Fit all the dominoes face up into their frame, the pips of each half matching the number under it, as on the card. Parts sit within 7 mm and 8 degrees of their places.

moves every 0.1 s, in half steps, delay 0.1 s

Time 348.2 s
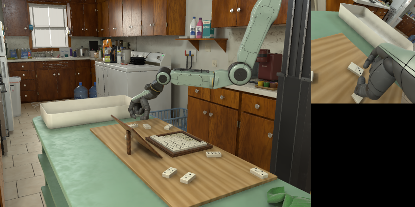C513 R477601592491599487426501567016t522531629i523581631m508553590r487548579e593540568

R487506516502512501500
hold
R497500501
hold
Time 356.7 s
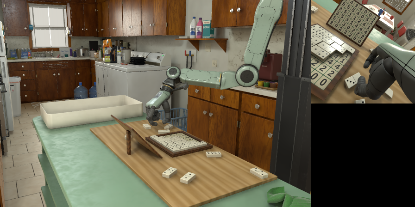C513 R504602568509599488419501441016t522532629i523581630m508553590r487549580e602542570

R498500499500464500500
R496500499500462500500
R496500499500462500500
R497500497499464497500
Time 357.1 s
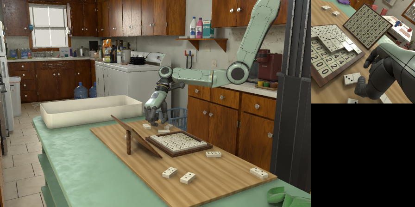C513 R504602568512599492440501420016t522532629i523581630m508553590r487549580e592540573

R497500497499464497500
R498500499500464500500
R498500499500464500500
R499500497500464500500
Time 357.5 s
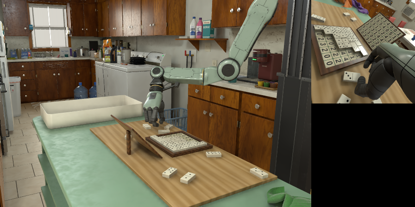C513 R503602568514599495465501406016t522532629i523581630m508553590r487549580e582536576

R497500497500468500500
R498500499500474500500
R498500499500478500500
R498502499500484500500
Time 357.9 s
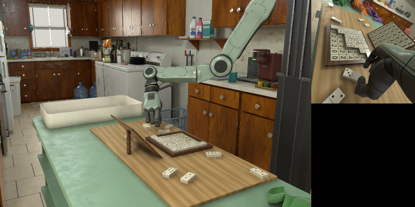C513 R503602568515599499489500401016t522532629i523581630m508553590r487549580e574532577

R500502500501488498500
hold
R501500498500498500500
hold
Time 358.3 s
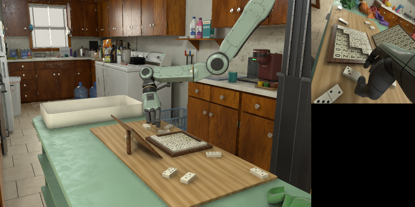C513 R502603568515599500498501400016t522532629i523581630m508553590r487549580e571530577

hold
R519514501
R535530503500502500500
R530532501
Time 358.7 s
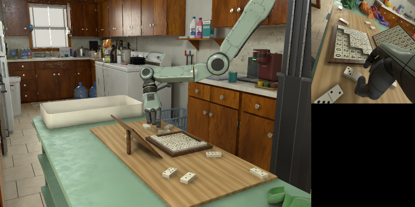C513 R504604567515599500499501400016t522532629i523581630m508553590r487549580e572531577

R515522499
R506512500
hold
hold
